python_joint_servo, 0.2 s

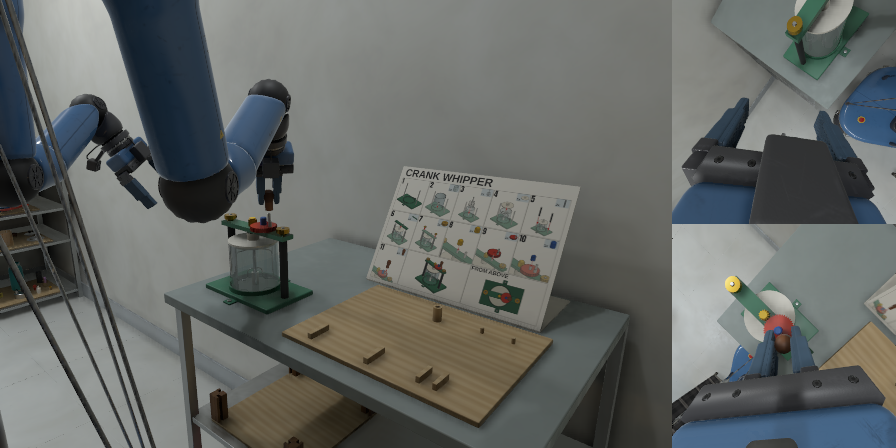R joints -29 10 105 10 -92 159, 489 58 233, 26 34 -90, 80 -60 0, 22. L joints 42 -12 125 34 -99 -99, 393 327 226, 50 -30 -81, -83 -44 -35, 94. Torso joints 837. Base. Camera -196 -710 453, 74 62 -27, 65 -76 0
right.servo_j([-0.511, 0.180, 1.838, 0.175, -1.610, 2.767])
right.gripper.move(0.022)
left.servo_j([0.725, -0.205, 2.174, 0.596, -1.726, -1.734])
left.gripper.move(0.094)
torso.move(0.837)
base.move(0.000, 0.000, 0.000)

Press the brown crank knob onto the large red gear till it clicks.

right.servo_j([-0.511, 0.180, 1.839, 0.175, -1.610, 2.767])
right.gripper.move(0.001)
